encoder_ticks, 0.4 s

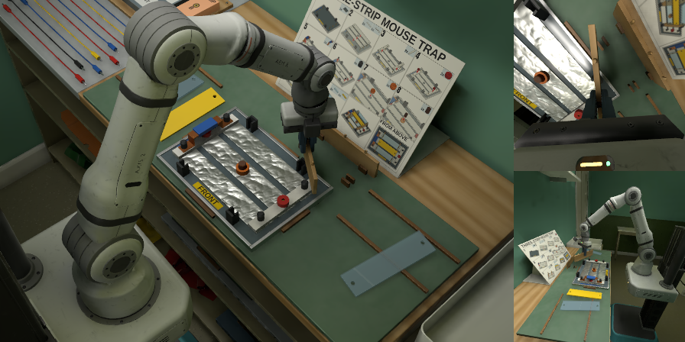R joints 1 22 110 0 48 -59, 544 -11 122, 1 0 -100, 85 -53 1, 7. Torso joints 486. Base. Camera -121 -663 1181, 39 49 -78, 77 -63 -1
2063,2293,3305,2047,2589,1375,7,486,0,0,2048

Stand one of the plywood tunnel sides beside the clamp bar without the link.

2060,2235,3393,2045,2564,1662,0,486,0,0,2048
